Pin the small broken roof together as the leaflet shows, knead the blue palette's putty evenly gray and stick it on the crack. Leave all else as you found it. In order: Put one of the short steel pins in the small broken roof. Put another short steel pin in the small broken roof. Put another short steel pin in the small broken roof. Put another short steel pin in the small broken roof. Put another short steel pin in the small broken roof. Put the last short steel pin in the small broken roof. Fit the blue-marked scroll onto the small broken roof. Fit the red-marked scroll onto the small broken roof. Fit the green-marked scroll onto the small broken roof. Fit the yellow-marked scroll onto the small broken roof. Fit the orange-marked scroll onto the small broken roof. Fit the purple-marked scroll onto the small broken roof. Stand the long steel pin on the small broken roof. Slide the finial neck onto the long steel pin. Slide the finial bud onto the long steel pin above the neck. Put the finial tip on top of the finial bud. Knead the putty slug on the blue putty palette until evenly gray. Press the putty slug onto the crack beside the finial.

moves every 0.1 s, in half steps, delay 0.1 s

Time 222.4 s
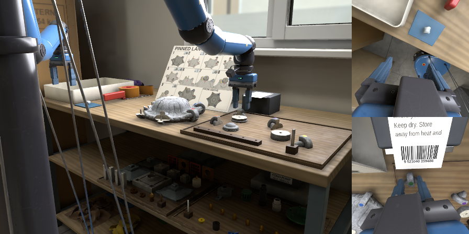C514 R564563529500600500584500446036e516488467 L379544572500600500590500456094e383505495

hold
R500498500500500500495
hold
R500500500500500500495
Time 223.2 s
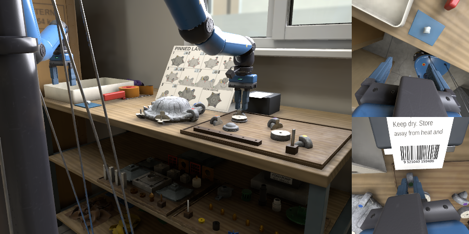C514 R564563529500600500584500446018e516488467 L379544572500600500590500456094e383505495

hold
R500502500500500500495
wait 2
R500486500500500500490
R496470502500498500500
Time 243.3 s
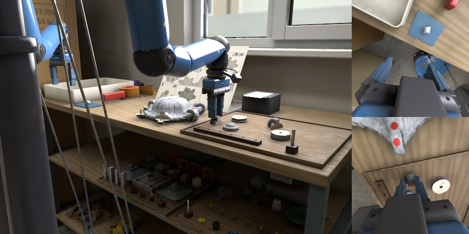C514 R535563498500600500567500574027e488507433 L379544572500600500590500456094e383505495

R500500500500500500495
hold
R500502500500500500495
hold
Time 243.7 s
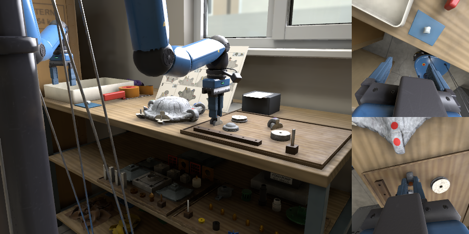C514 R535562498500600500567500574018e488507433 L379544572500600500590500456094e383505495

R500502500500500500495
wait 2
R500484500500500500490
R496466502
R479450508500494500500
R459444514500484500500
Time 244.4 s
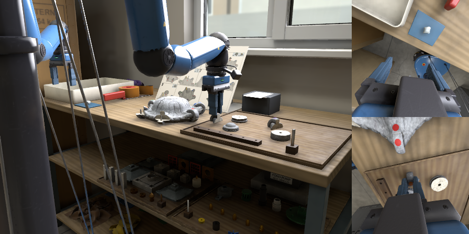C514 R535559498500600500568500574017e488507433 L379544573500600500590500456094e383505495

R432454524500474500500
R409466530500466500500
R399474533500462502500
R396480537500462502500
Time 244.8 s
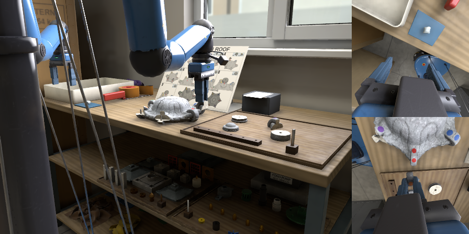C514 R520549503501600500553499585017e486507433 L379544572500600500590500456094e383505495

R396486537500462502500
R396488537500462502500
R394492537500460500500
R394498537500460500500
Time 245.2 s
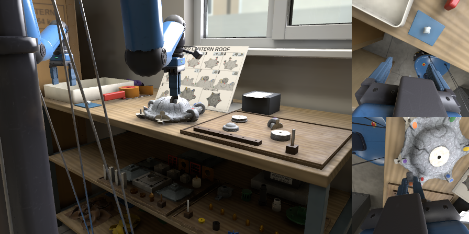C514 R497545511500600500526500597017e483507435 L379544572500600500590500456094e383505495

R394504537500462502500
R396510537500462502500
R402512538502462502500
R411514532502466502500
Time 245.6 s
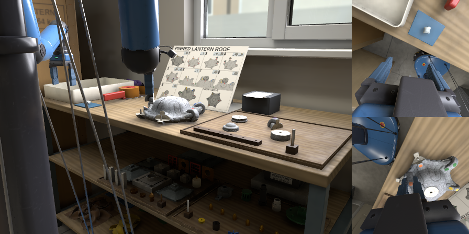C514 R474546519501600500496501600017e479506442 L379544572500600500590500456094e383505495

R436520522500476502500
R465520513500488500500
R485512507
R498504502500498502500
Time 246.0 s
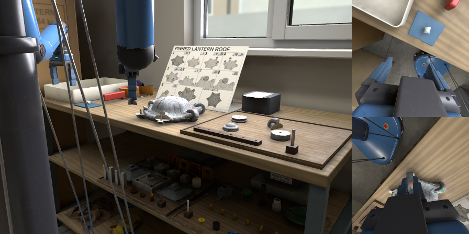C514 R460550525501600500477500597017e476505447 L379544573500600500590500456094e383505495

R502500500
hold
hold
R512504503
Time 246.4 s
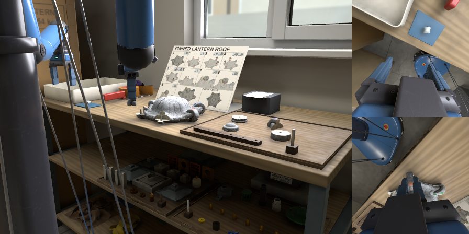C514 R459550525500600500477500597017e475504448 L379544572500600500590500456094e383505495

R526512506
R532516507
R530516505502500498500
R520512504
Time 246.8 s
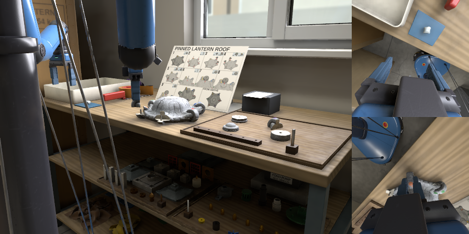C514 R464553526500600499477500597017e477504448 L379544572500600500590500456094e383505495

R510506503
R502506502500500500500
R500508500
R500512500
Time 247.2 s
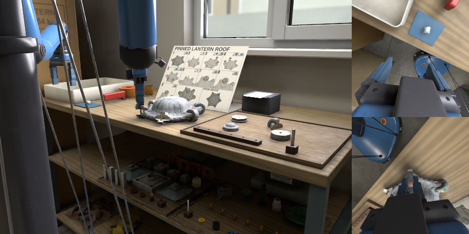C514 R467555527500600500477500597017e477505448 L379544572500600500590500456094e383505495

R500516498
R500518498
R500516500
R500510500
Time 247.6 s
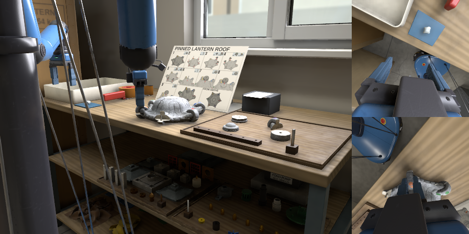C514 R467559526500600500477500597017e477505447 L379544572500600500590500456094e383505495

hold
hold
R502502498
R502500498500500500513
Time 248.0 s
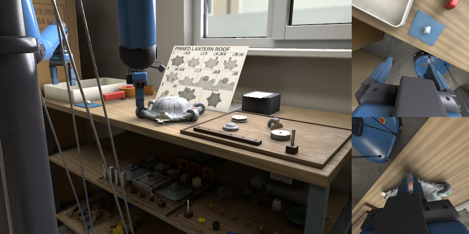C514 R467559527500600501477500597017e477505447 L379544572500600500590500456094e383505495

hold
R500498500
hold
hold
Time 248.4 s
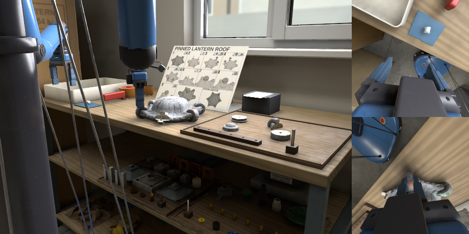C514 R467559527500600501477500597031e477505447 L379544572500600500590500456094e383505495

hold
R500500500
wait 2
R502482498500502500500
R508466497500510500500
R529462490500532502500
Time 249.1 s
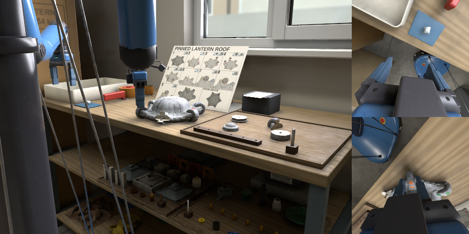C514 R467557527500600501477500597030e477505447 L379544573500600500590500456094e383505495

R548466482500554502503
R558472479498562500500
R560480479498566500504
R560490479500566500500
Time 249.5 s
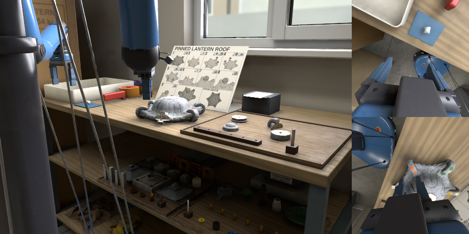C514 R476550523500600500512500599034e480505444 L379544572500600500590500456094e383505495

R560498479500566498500
R558498479500566498500
R558498479500566500503
R560500479500566500500
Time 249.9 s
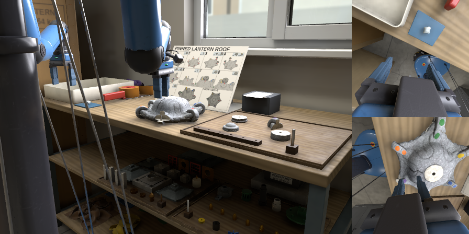C514 R489548519500600501560499580034e482506440 L379544572500600500590500456094e383505495

R560502481498566500500
R558502481500566500500
R558502479500566500500
R558500479500566500500
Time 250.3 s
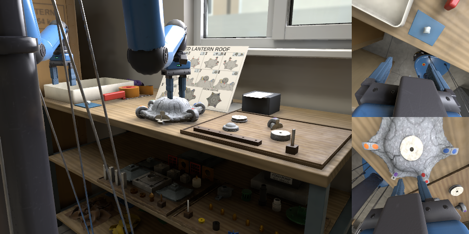C514 R503549514500600500592500540037e484507438 L379544572500600500590500456094e383505495

R560500479500564498503
R560502479498566498500
R558502479498566500500
R558502481500566500500
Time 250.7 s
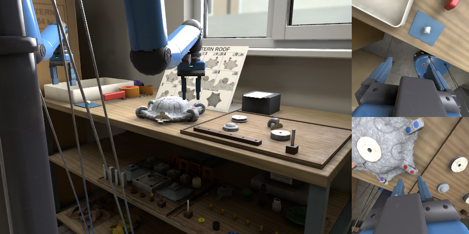C514 R516549509500600500599500490041e486507437 L379544572500600500590500456094e383505495

R560502481500566500500
R560502479500566498500
R558502479500566498500
R558500481500564500500
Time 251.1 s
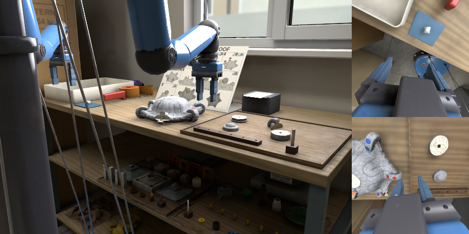C514 R529550505500600500581500442040e489506437 L379544573500600500590500456094e383505495

R560500481500564500503
R560502479500566500500
R558502479500566500500
R558502479500566500500
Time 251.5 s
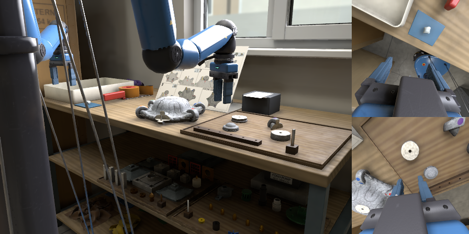C514 R543550500500600500543501410040e494506439 L379544572500600500590500456094e383505495

R560500479500566498500
R560500479498566498500
R558502479498566500500
R558502481500566500500
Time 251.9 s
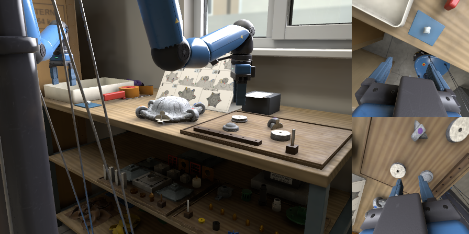C514 R556551496500600500492500400043e499504441 L379544572500600500590500456094e383505495

R558502481500566500503
R558500479500566498500
R560500479500564498500
R556504481500562500500
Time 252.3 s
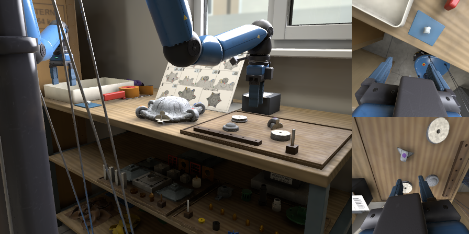C514 R571551490500600500439500421044e508501443 L379544573500600500590500456094e383505495

R550506484500556500500
R533514489500536498500
R515522493500518498500
R504516498
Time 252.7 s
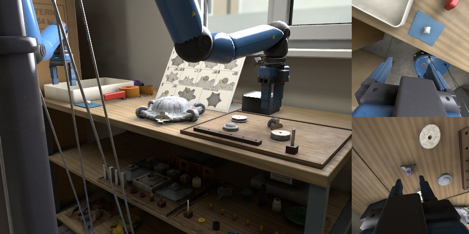C514 R580553487500600500416500445046e513500444 L379544572500600500590500456094e383505495

R500504500500502500500
hold
hold
hold
R503512494500498500495
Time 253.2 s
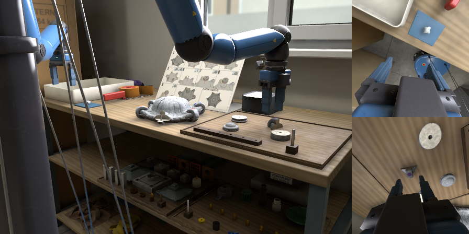C514 R580555487500600500414500448046e513499444 L379544572500600500590500456094e383505495

R505526490
R505530492
R502524496
R500514498500500500495
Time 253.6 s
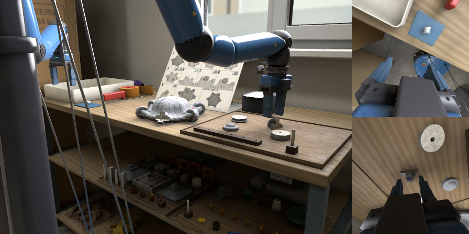C514 R581560486500600500415500448041e513499443 L379544572500600500590500456094e383505495

hold
R500500500500500500495
hold
R500498500500500500495
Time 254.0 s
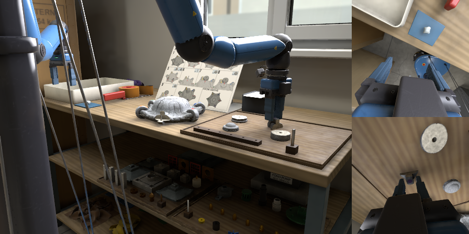C514 R581562486500600500415500448031e513499443 L379544573500600500590500456094e383505495

hold
R500500500500500500495
hold
R500500500500500500495
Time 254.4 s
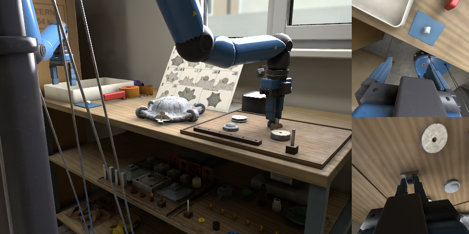C514 R581562486500600500415500448022e513499443 L379544572500600500590500456094e383505495

hold
R500502500500500500495
hold
R500502500500500500495
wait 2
R500486500500500500490
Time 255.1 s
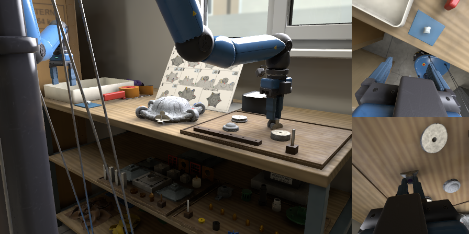C514 R581561486500600500415500448018e513499443 L379544572500600500590500456094e383505495

R496468500500498500500
R476462504500482500500
R451466508500462500500
R431476512500446500500
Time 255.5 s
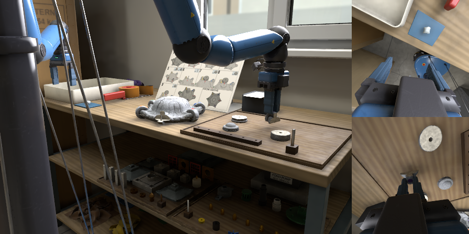C514 R577555486500600500420500439018e511500443 L379544573500600500590500456094e383505495

R418486515500438500500
R416492515500434502500
R416492515500434502500
R416492515500434500500
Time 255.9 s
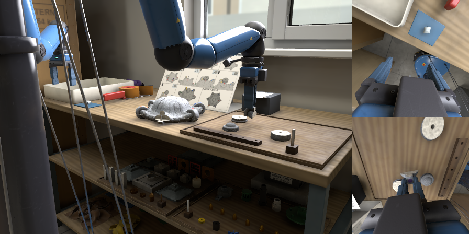C514 R560552490500600500458500409018e500504439 L379544572500600500590500456094e383505495

R416492515500434500500
R416492515500434502500
R416492515500434502500
R416492515500434500500
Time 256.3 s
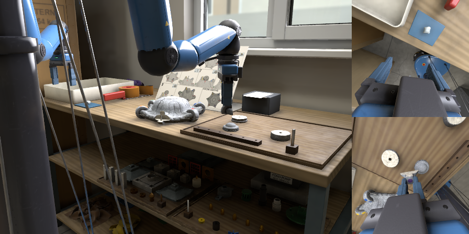C514 R541550493500600500508500400017e491507434 L379544572500600500590500456094e383505495

R416494515500434500500
R416494515500434502500
R416494515500434502500
R416492517500434502500
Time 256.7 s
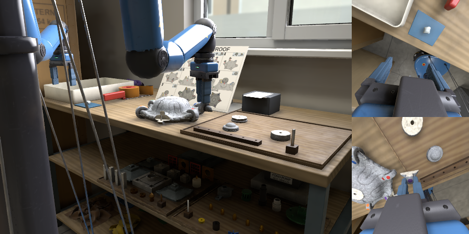C514 R522549497501600500556500417017e484508429 L379544572500600500590500456094e383505495

R416494515500434502500
R418494515500436500500
R423496513500440500500
R443504511500456502500
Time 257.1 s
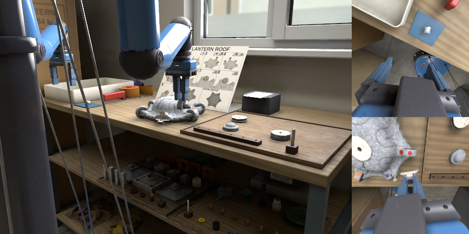C514 R504547500501600500589499455017e482508426 L379544572500600500590500456094e383505495

R467512507500474502500
R486510503500488502500
hold
R500498500502500500500
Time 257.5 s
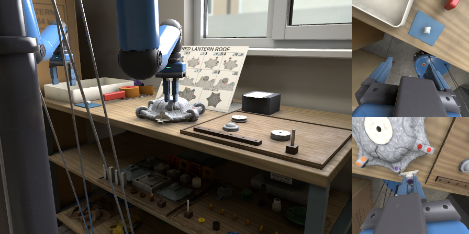C514 R497549501500600500596500472017e481508425 L379544573500600500590500456094e383505495

R502498500
hold
hold
hold
R486504503
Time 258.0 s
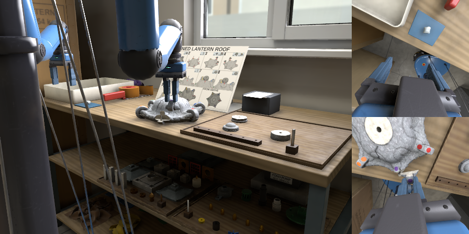C514 R497549501500600500596500472017e481508425 L379544572500600500590500456094e383505495

R471508506
R463510507
R461512507
R469516507
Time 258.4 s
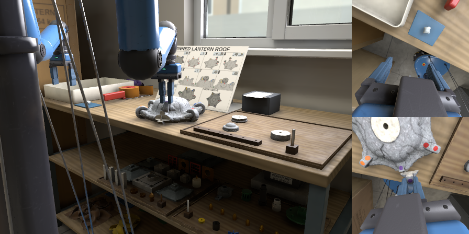C514 R492551502500600500596500472017e481508425 L379544572500600500590500456094e383505495

R483516507
R495510506
R500506504
R500506502
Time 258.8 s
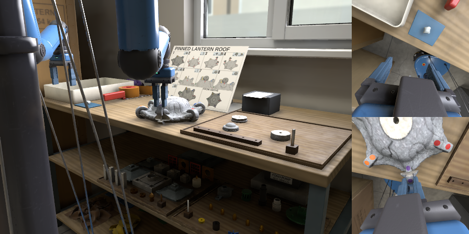C514 R487554504500600500596500472017e481508425 L379544573500600500590500456094e383505495

R500508500
R500512500
R500516500
R500518500
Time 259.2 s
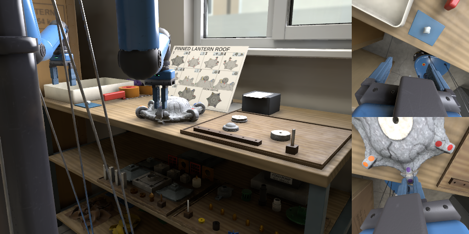C514 R488556504500600500596500472017e481508425 L379544572500600500590500456094e383505495

R500516500
R500510498
R500502498
hold
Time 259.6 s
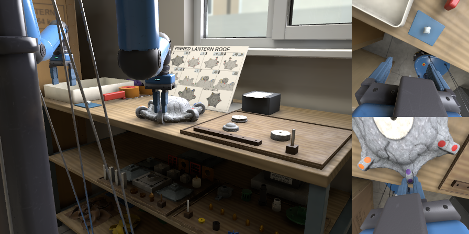C514 R488559504500600501596500472018e481508425 L379544573500600500590500456094e383505495

hold
R500500500
R500498500498500500513
hold
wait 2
